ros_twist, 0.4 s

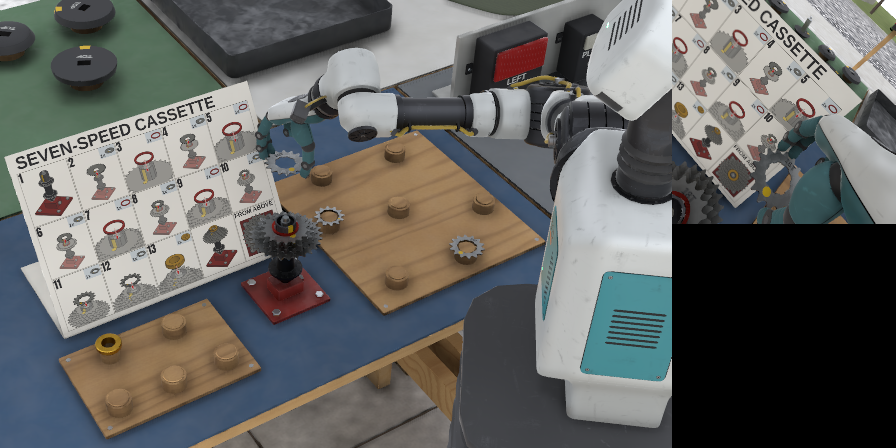R 446 -483 192, 5 6 -100, 85 -52 1, 64, tips 15 7 124, 24 86 125, 6 86 125, -10 41 60, -21 40 54. Base. Camera 226 955 1296, 7 -76 -65, -99 -12 3

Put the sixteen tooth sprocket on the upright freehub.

twist: {linear: {x: -0.031, y: 0.187, z: -0.022}, angular: {x: 0.05, y: -0.02, z: 0.11}}
gripper: {position: 0.049}
thumb: {thumb_x: 0.000, thumb_y: 0.000, thumb_z: 0.000}
index: {index_x: 0.000, index_y: 0.000, index_z: 0.000}
middle: {middle_x: 0.000, middle_y: 0.000, middle_z: 0.000}
ring: {ring_x: 0.000, ring_y: 0.000, ring_z: 0.000}
little: {little_x: 0.000, little_y: 0.000, little_z: 0.000}
cmd_vel: {linear: {x: 0.000, y: 0.000}, angular: {z: 0.000}}
